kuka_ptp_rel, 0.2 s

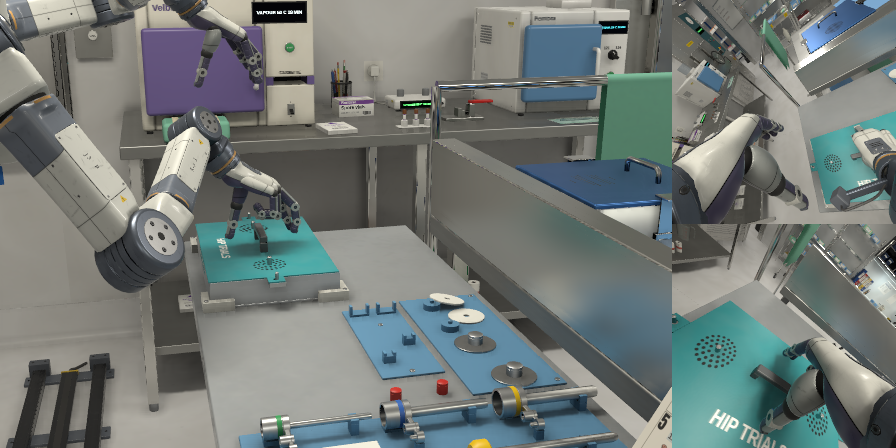R joints 29 21 -47 113 2 -96 61, 524 -95 82, 5 1 -100, 97 -22 5, 96, tips 15 -12 123, 23 103 125, 6 106 126, -10 39 69, -21 38 63. L joints 98 27 -80 112 65 -96 82, 520 31 343, 0 0 -100, -100 0 0, 96, tips 15 12 123, 21 -106 124, 4 -106 125, -13 -107 122, -28 -104 102. Torso joints 781. Base. Camera -30 -1433 526, 45 85 -29, 88 -47 -1

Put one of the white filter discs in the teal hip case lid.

R: PTP_REL {A1 0.02, A2 0.74, A3 0.69, A4 0.89, A5 0.70, A6 -0.37, A7 -0.42}
R: GRIP(89.7)
R: SET_thumb({thumb_x -0.3, thumb_y 8.4, thumb_z 0.8})
R: SET_index({index_x -0.3, index_y -9.4, index_z 0.7})
R: SET_middle({middle_x -0.1, middle_y -9.4, middle_z 0.1})
R: SET_ring({ring_x 0.0, ring_y 1.1, ring_z -3.1})
R: SET_little({little_x -0.4, little_y 1.2, little_z -2.7})
